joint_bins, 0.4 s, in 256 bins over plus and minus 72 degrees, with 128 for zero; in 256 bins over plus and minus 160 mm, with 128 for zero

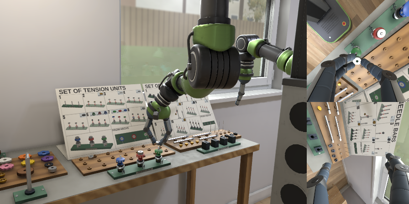R joints 5 -15 124 -5 -104 -5, 456 -266 256, 69 -8 -72, 72 4 69, 126, tips 0 -75 146, 12 74 147, -12 74 147. L joints -23 -13 96 -39 -71 -102, 399 157 93, 1 0 -100, 70 72 0, 12, tips 0 15 145, 12 -14 147, -12 -14 147. Torso joints 814. Base. Camera -420 669 423, 84 -50 -19, -51 -86 2

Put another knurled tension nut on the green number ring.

128 128 128 128 128 128 255 128 128 128 128 128 128 128 128 128 128 127 128 128 127 129 0 128 128 128 128 128 128 128 128 128 128 128 128 128
